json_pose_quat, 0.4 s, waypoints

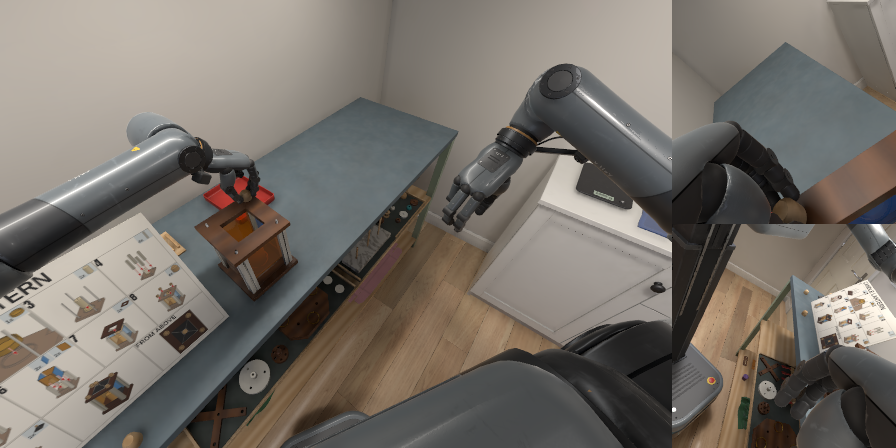R 369 -401 244, -1 1 -100, -17 99 1, 54, tips 17 11 123, 27 82 125, 6 82 125, -13 40 67. L 643 7 200, 1 -1 -100, -52 85 -2, 18, tips 18 -28 123, 25 -61 125, 6 -63 125, -14 -43 56. Base. Camera 123 -28 641, 61 -23 -76, -35 -94 0
{"right": {"position": [0.369, -0.401, 0.244], "rotation": [0.003, 0.084, -0.996, -0.005], "gripper": 0.054, "thumb": [0.017, 0.011, 0.123], "index": [0.027, 0.082, 0.125], "middle": [0.006, 0.082, 0.125], "ring": [-0.013, 0.040, 0.067]}, "left": {"position": [0.643, 0.007, 0.200], "rotation": [0.003, -0.271, 0.963, -0.007], "gripper": 0.018, "thumb": [0.018, -0.028, 0.123], "index": [0.025, -0.061, 0.125], "middle": [0.006, -0.063, 0.125], "ring": [-0.014, -0.043, 0.056]}, "base": [0.000, 0.000, 0.000]}

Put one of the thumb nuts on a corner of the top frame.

{"right": {"position": [0.369, -0.400, 0.244], "gripper": 0.055, "middle": [0.006, 0.081, 0.125], "ring": [-0.013, 0.040, 0.066]}, "left": {"position": [0.643, 0.007, 0.198], "rotation": [-0.038, -0.519, 0.852, 0.059], "gripper": 0.029, "thumb": [0.018, -0.021, 0.123], "index": [0.026, -0.072, 0.124], "middle": [0.006, -0.071, 0.124], "ring": [-0.014, -0.042, 0.060]}}
